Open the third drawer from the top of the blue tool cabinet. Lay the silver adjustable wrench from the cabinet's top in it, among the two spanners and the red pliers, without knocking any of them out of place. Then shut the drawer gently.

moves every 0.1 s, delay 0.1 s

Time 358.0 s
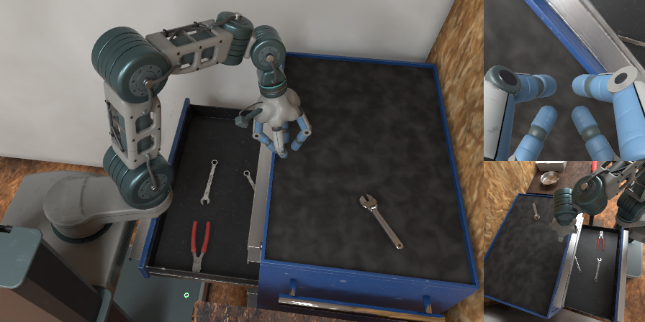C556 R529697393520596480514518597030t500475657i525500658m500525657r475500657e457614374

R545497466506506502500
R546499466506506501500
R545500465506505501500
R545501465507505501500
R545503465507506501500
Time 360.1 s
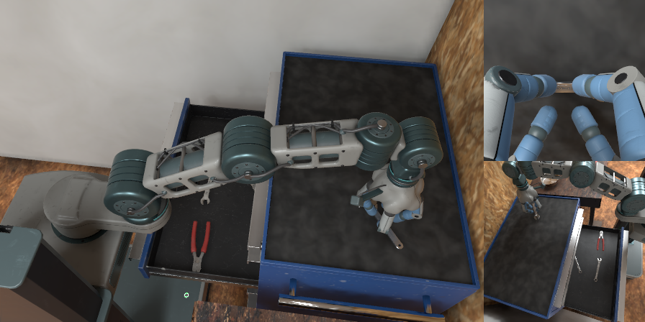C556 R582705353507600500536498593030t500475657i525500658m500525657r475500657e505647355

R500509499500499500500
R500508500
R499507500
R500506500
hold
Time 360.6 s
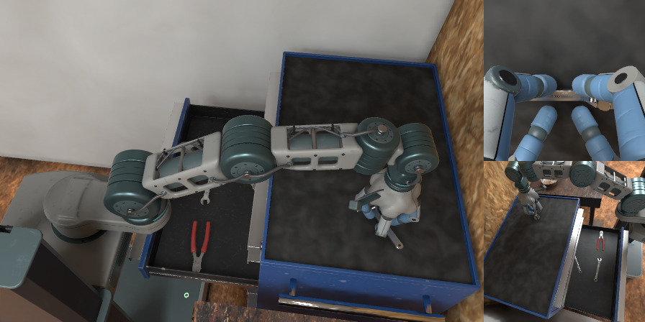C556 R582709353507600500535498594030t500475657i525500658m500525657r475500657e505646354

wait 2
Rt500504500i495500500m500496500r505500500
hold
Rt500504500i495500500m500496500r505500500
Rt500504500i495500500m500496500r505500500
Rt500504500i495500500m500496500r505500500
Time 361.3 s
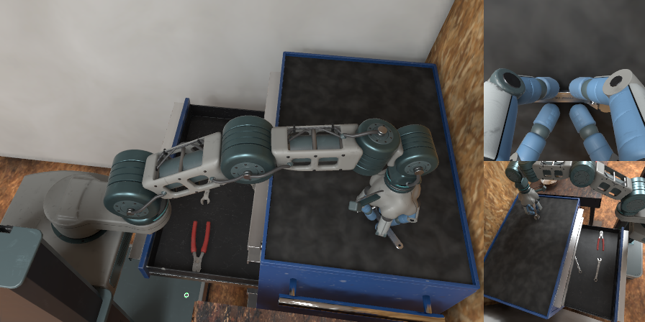C556 R582709352507600500535498594022t500480657i519500657m500521657r480500657e505646354

Rt500504500i495500500m500496500r505500500
Rt500504500i495500500m500496500r505500500
Rt500504500i495500500m500496500r505500500
Rt500504500i494500499m500496500r501500499
Rt500501500i494500499m500495500r500500499
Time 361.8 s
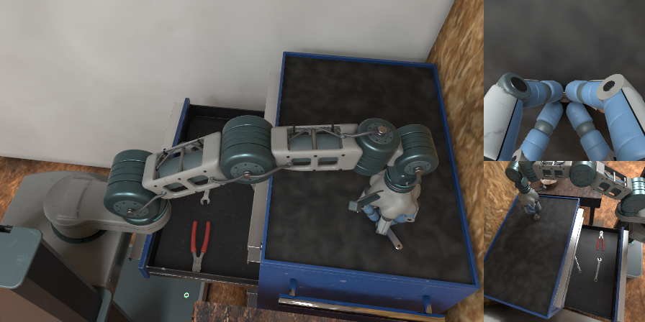C556 R582709352507600500535498594012t500485658i514500658m500516658r484500658e505646354

Rt500499500i493500499m500500499
Rt500504498i494500497m500494497r507500497
Rt500511494i484500490m500484491r518500491
Rt500517491i475500483m500474485r527500485
Rt500518489i472500481m500472482r529500482
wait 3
R499495500
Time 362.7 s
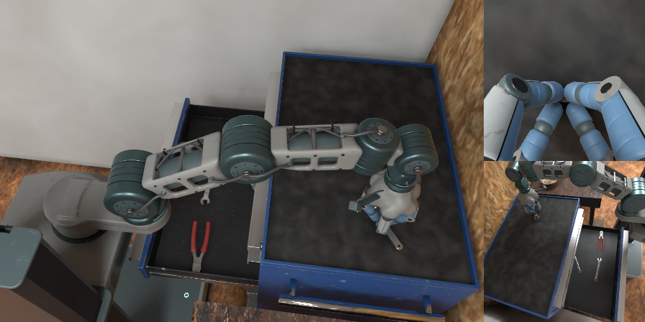C556 R582709352507600500535498594011t500486657i513500658m500516658r484500658e505646354

R498488501500500499500
R494480503500501497500
R486476506500501495500e477469498
R475478512500503496500e468462500
R465483518500504498500
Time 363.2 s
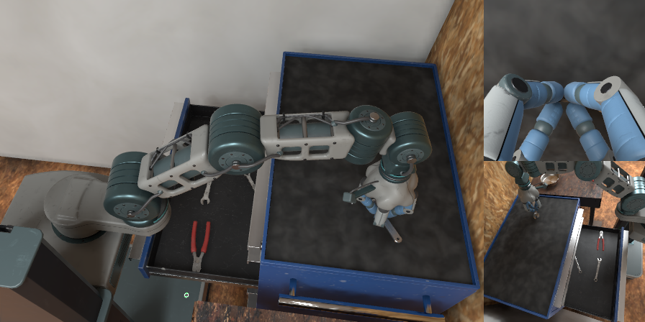C556 R576700355512599499537496593011t500486657i513500658m500516658r484500658e496635354

R458486526500505500500
R453488529500505501500
R450490528500506502500
R449493528499506503500
R449496529499505503500
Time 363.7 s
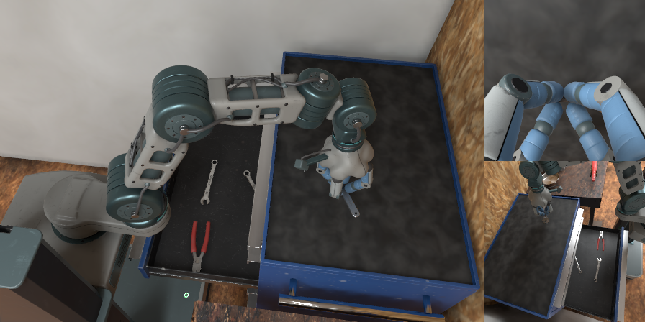C556 R555695367512599498545496589011t500486657i513500658m500516658r484500658e479621359

R449498529498505503500
R448500527498505504500e466490504
R448503527498505504500e469492502
R448506527498505504500
R448509528497505503500
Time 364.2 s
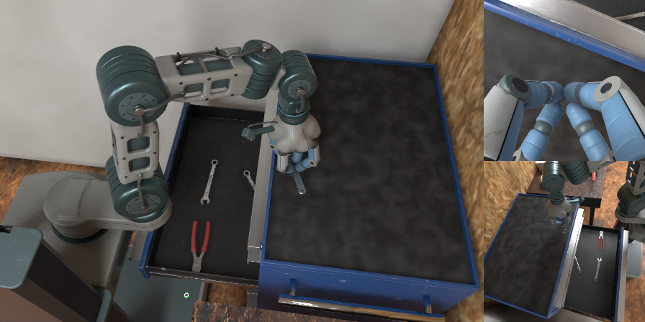C556 R526696383507600494554501584011t500486657i513500658m500516658r484500658e456613362

R450513527497504503500
R453519526497503503500
R458528525497503503500
R463536524497502503500
R469542521498501502500
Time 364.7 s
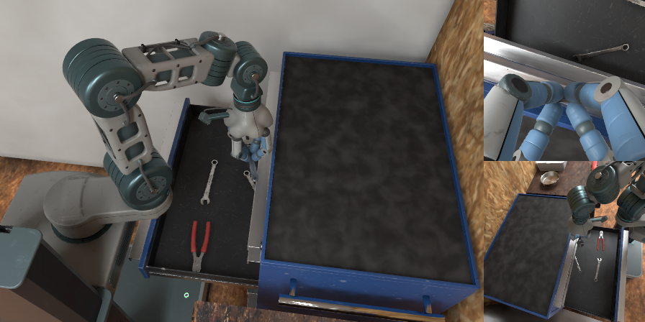C556 R503708396503599487558508581011t500486657i513500658m500516658r484500658e448613367

R474546519499501502500
R478550517
R483552515501500501500
R488554512503499500500
R491555510504499500500
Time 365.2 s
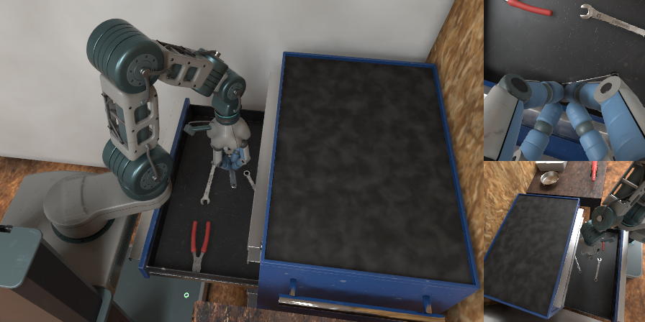C556 R493732404502599486559510580011t500486657i513500658m500516658r484500658e454614379

R494556507505500499500e535518532
R496555505506500498500e536525527
R497553501506499497500e532530522
R496549500506499497500e525534518
R497544500505500497500e519534518
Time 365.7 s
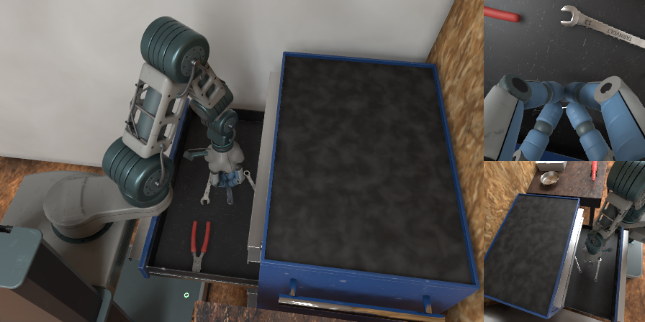C556 R490763407505600495558501581011t500486657i513500658m500516658r484500658e474628397

R499538499e517533519
R501528500e512525513
R501519500501499500500e509517508
R500509500
hold
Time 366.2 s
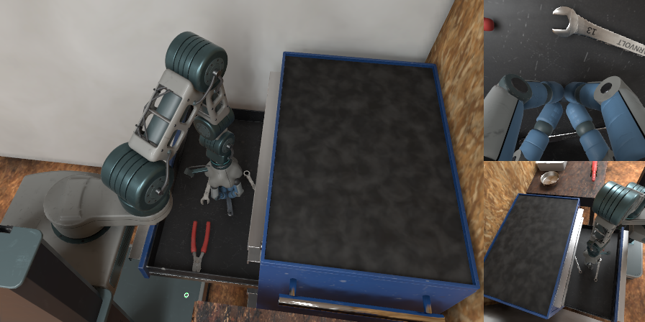C556 R489777407506600498558498582011t500486657i513500658m500516658r484500658e480640404

hold
R500499499
hold
hold
R500506500
R500512500
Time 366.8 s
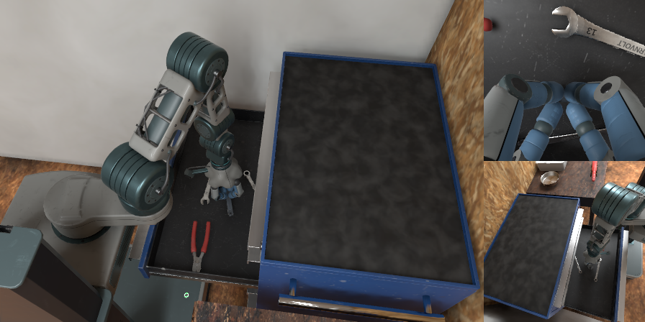C556 R489777407506600498558498582011t500486657i513500658m500516658r484500658e480640404

R500513500
R500510500
R500507500
R500505500t500518490i473500482m500472483r529500482
R500503500t500511493i481500488m500480488r521500488
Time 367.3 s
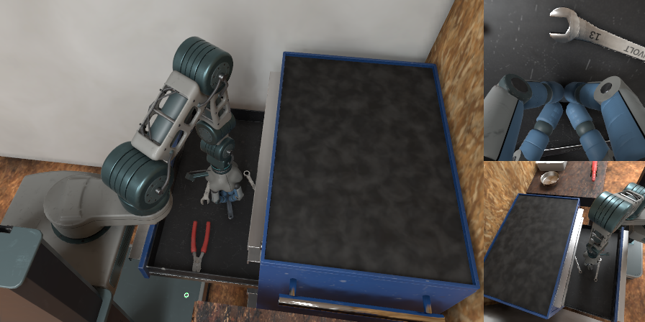C556 R490782407506600498558498582011t500486657i513500658m500516658r484500658e482645407

Rt500499498i498500496m500496496r505500496
Rt500491500i510500499m500507499r493500499
Rt500489501i513500500m500509500r491500500
Rt500489502i514500501m500510501r489500501
Rt500496501i507500501m500505501r494500501
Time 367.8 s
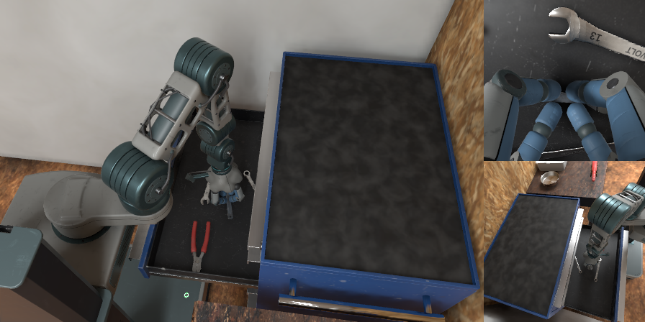C556 R490783407506600498558498582026t500477657i521500657m500522657r479500657e482646407

Ri502500500r498500500
Ri499500500
Rr501500500
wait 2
R500493500
R500484500499500499500t500495500i505500500m500504500r495500500
R499474500498498498500
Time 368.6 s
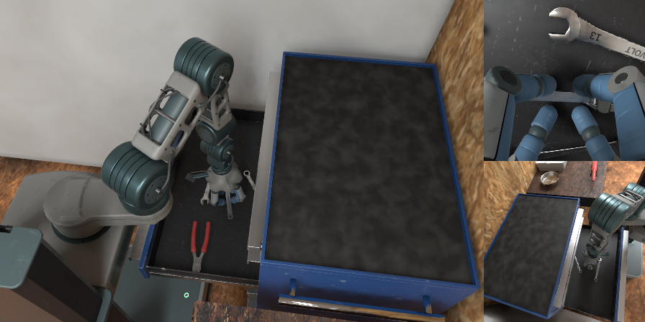C556 R490782407506600498558498582031t500475658i525500657m500525657r476500658e482645406

R499468500496495496500t500495500i505500500m500505500r494500500
R498463501493493494500t500486500i514500500m500515500r485500500e468470491
R497462504491492493500r487500500e463472489
R493467511490490495500m500511500e467481496
R487474519488489497500e470488508
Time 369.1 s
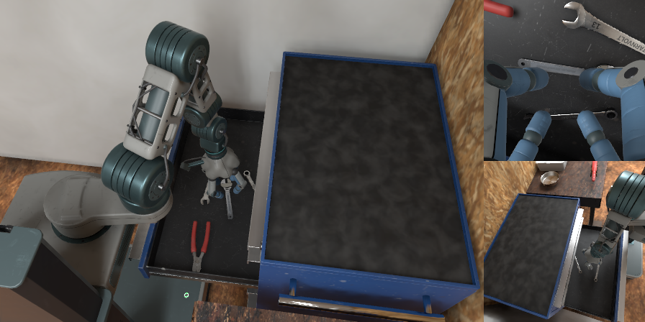C556 R489763408516598489549502587060t500460658i539500658m500539658r461500658e466629402

R480480525487488497500
R474483527488486496500
R469487525489485495500
R466491523489485494500
R464494519490485494500
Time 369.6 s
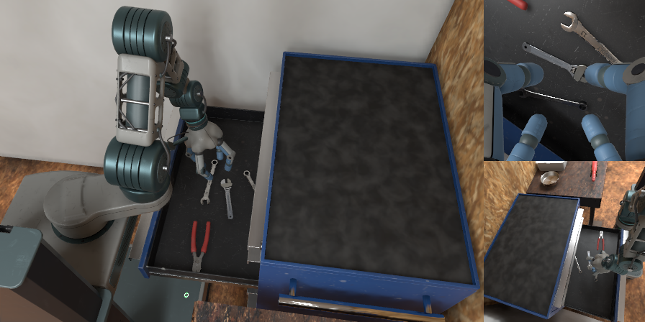C556 R477754420527593475527518595065t500458658i542500657m500542658r458500658e448627414

R462496517491484494500
R461498514492484493500
R460499513492484493500
R460500512493483493500
R461501511494483493500e452511511
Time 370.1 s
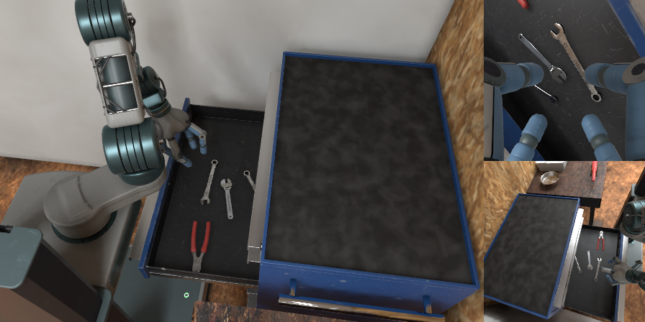C556 R458752428545584471503531595065t500458658i542500657m500542658r458500658e425630425

R461502509494484493500
R462504508494484493500
R464506507494483493500
R466508506494483493500
R471512504494484493500
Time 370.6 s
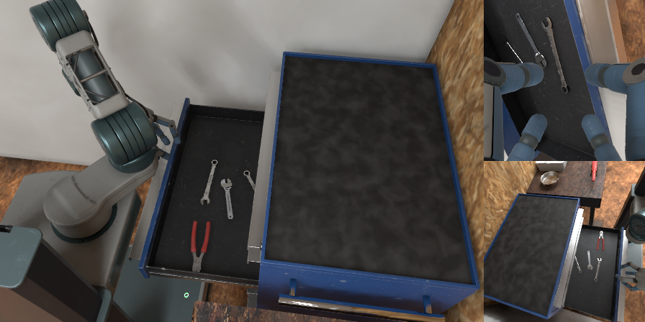C556 R440753433562575478481541589065t500458658i542500657m500542658r458500658e404636429

R476517504494484492500
R482524502494486490500
R487529501494489488500
R495530501495493486500
R501527500497497484500
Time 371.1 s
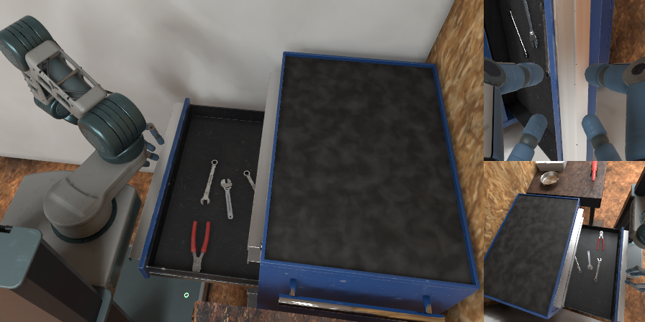C556 R429763435578561488468555577065t500458658i542500657m500542658r458500658e378654431

R508519499498499483500
R512511498498500483500t500501500i499500500m500498500r502500500
R513504498499500485500t500505499i494500499m500493499r507500499
R511501498499500488500t500501500i499500500m500499500r501500500
R508500499499499492500t500501500i499500500m500499500
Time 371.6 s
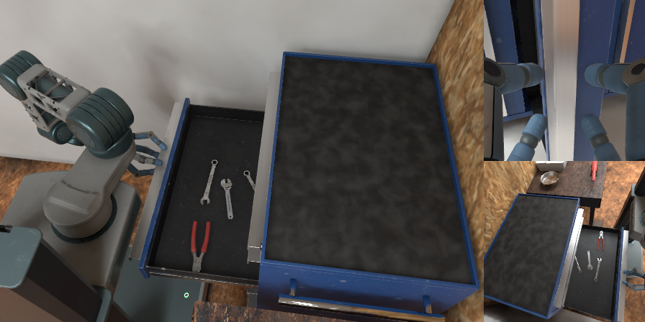C556 R433771435593535488485566573062t500459658i541500657m500540658r460500658e364680434

R506500499499500494500m500502500r498500500
R503500500500500497500
hold
hold
Rt500506500i494500500m500494500r506500500
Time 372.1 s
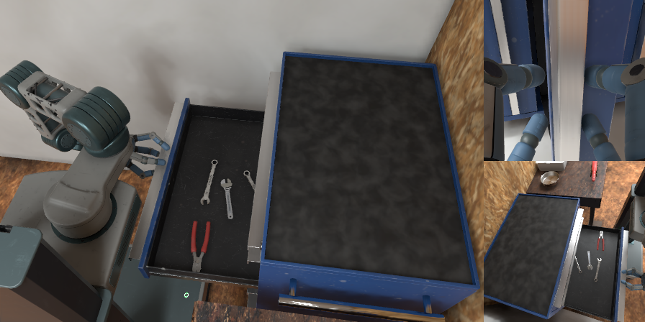C556 R436771434596526488491568572061t500460658i539500657m500540657r460500657e362687434

Rt500512500i488500500m500488500r512500500
Rt500512500r512500500
Rt500513500i488500500m500488500r512500500
Rt500502498i496500498m500497498r503500498
Rt500509495i483500492m500483492r515500492
Rt500516490i471500484m500472484r526500485
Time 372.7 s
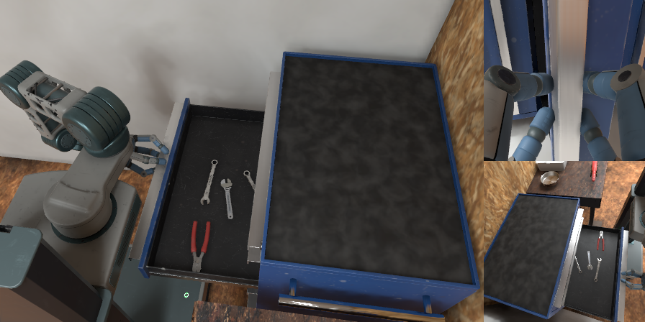C556 R436771434596526488491568572038t500473657i529500658m500530658r472500657e362687434

hold
Rt500517491i470500482m500471483r527500485
Rt500519490i467500480m500468481r530500482
Rt500521489i464500477m500465478r533500479
hold
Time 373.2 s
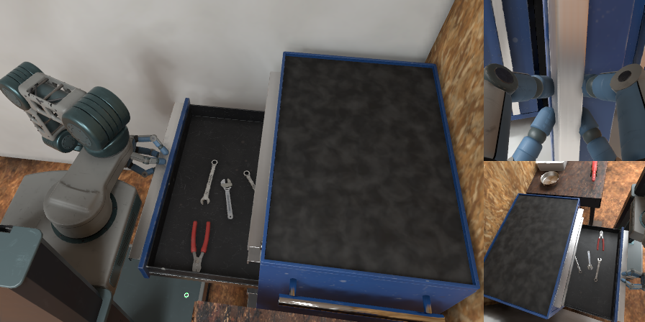C556 R437771434596525488492569572031t500476655i526500656m500526655r476500655e362688434

Ri465500477
hold
R501499500
R506499499
R514499498
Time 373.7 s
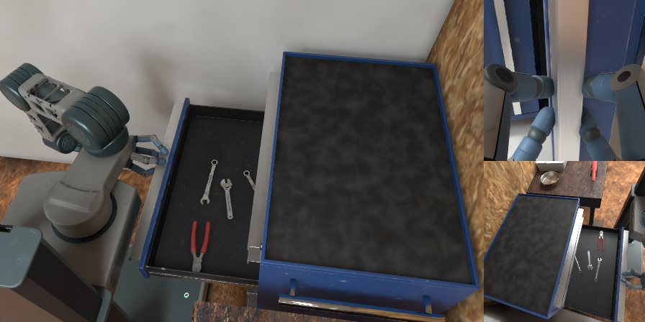C556 R437771434596524488493569572030t500476654i525500655m500525655r476500654e362689434

R524499497
R534499496
R541499496
R546499495
R549499494
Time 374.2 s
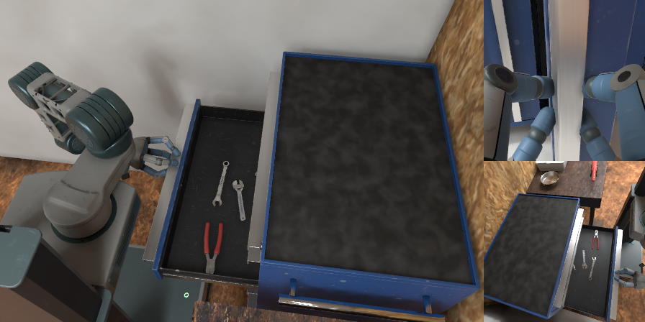C556 R451771432596523487493569572030t500476654i525500655m500525655r476500654e371691439

R551499494
R551499494
R551499494e545500512
R551499494e550498511
R551499494
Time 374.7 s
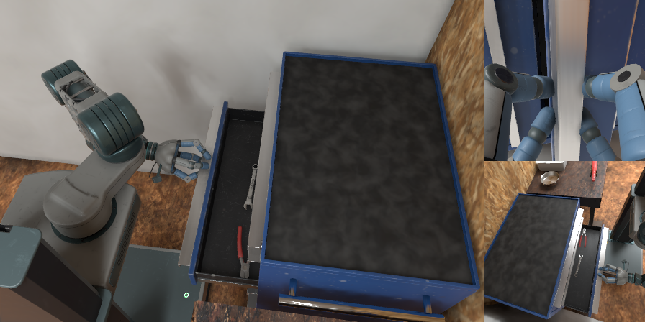C556 R477771429597523488493569572029t500476654i525500655m500525655r476500654e391695445

R551499494
R549499494
R549499494i465499477m500466478r532499481
R545499494
R540499495
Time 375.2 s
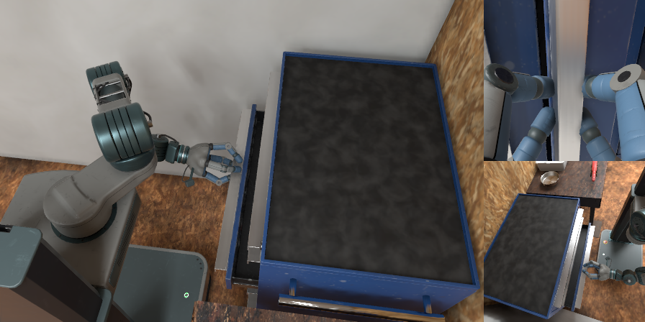C556 R502771426597523488493569572029t500476654i525500655m500525655r476500654e418698448

R531499496
R524499497
R517499498
R513499498
R510499498t500516492i470499481m500471482r527499485
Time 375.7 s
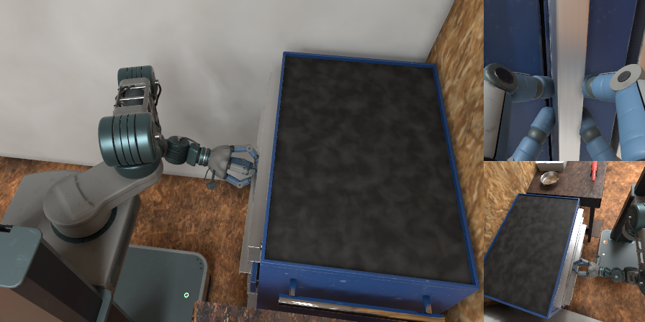C556 R515771424597523488493569572029t500476654i525500655m500525655r476500654e433699446

R508499499t500513494i474499484m500475485r523499488
R507499499t500511496i476499487m500477488r520499491
R506499499t500510496i478498488m500479489r518498492
R504499499t500509497i480498489m499481490r517498493
Rt500508497i481498490m499482491r516498493
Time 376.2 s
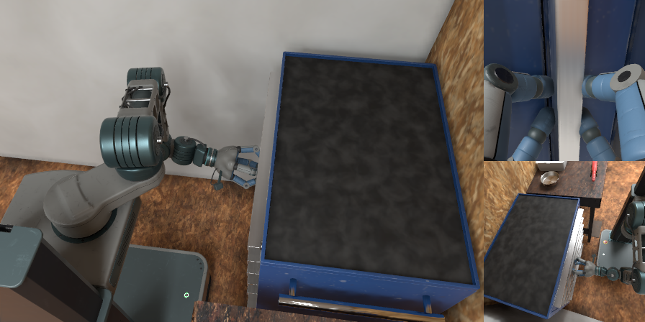C556 R519771424596524488492569572031t500476655i525500655m500525655r476500655e437698446

Ri482498491m499483492r514498494
Rt500507497i483498491m499484492r513498494
Rt500506498i483498491m499484492r513498495
Rt500505498i487499494m500488494r510498496
R500499500t500502499i495499498m500496498r503499499
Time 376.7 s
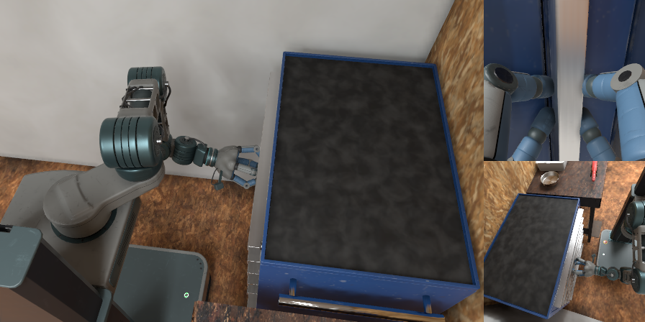C556 R519771424596524488492569572032t500475655i526500656m500526656r475500655e437698446

Rt500499500i501500500m500501500r499500500
R499499500t500497500i503500500m500503500r497500500
Rt500495500i504500500m500504500r495500500
R498500500t500485502i513500501m500513501r485500502
Rt500483503i515500501m500515501r482500503
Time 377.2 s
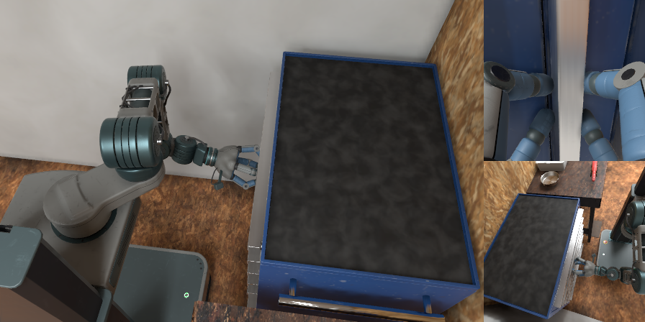C556 R519771424596526488491568572044t500469655i532500656m500532656r470500655e437697446

R498500501r481500503
R499500500t500490502i505500501m500505501
R499500500t500493501r490500501
R498500500t500496501m500501500r495500501
R494500501t500505499i494500498m500494498r506500499
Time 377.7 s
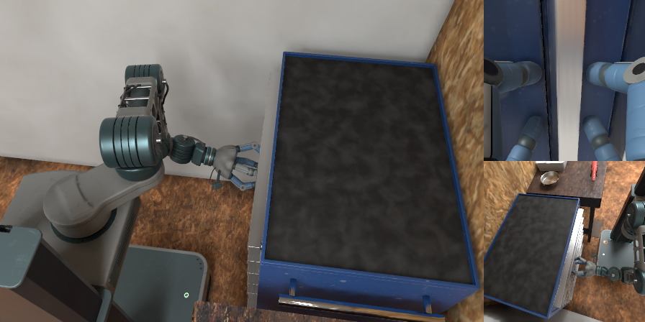C556 R517771424596526488491568572070t500454658i543500658m500543658r453500657e436697447

R487500502t500513497i486500496m500486496r518500496
R476500503t500518495i477500492m500477493r527500492
R468500503t500498501i504500501m500503501r499500501
R465500504m500510503e457498499
R466500504t500490503e459496498
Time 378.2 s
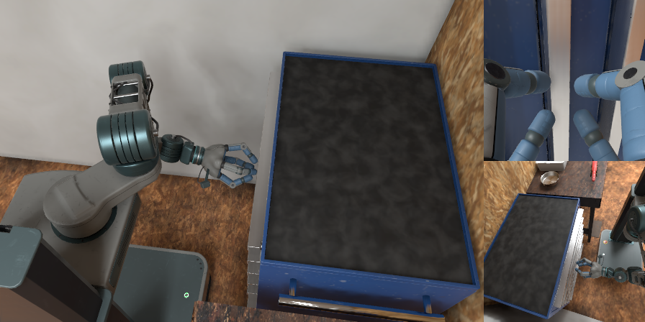C556 R505771426596526488490568572054t500462657i535500656m500535656r465500656e420696448

R474500503
R483499502
R492500501
hold
R500500500
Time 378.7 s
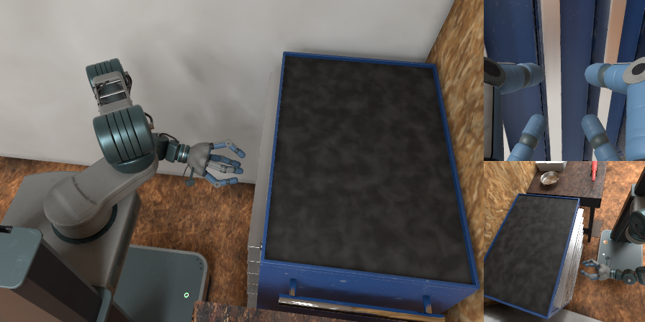C556 R497771427596526488490568572064t500458657i542500657m500542657r458500658e411695448

hold
hold
hold
hold
hold
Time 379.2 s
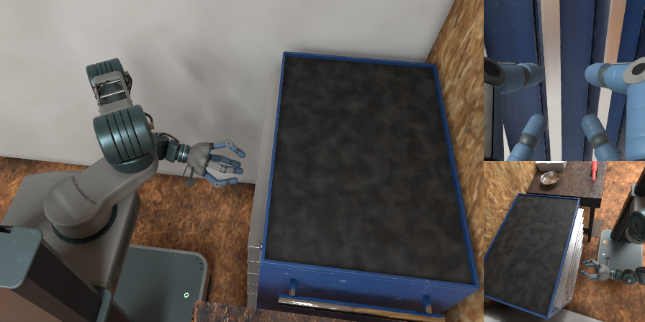C556 R497771426596526488491568572064t500458657i542500657m500542657r458500658e411695448

hold
hold
hold
hold
hold
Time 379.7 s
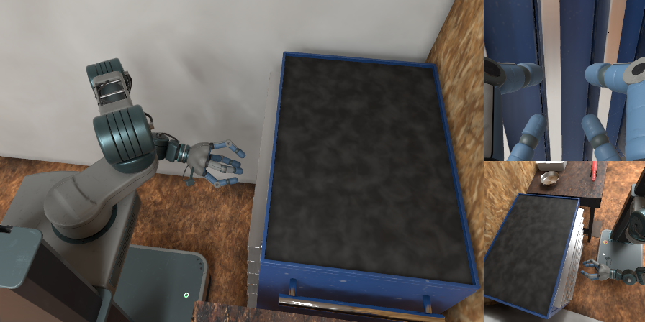C556 R497771426596526488491568572064t500458657i542500657m500542657r458500658e411695448

done
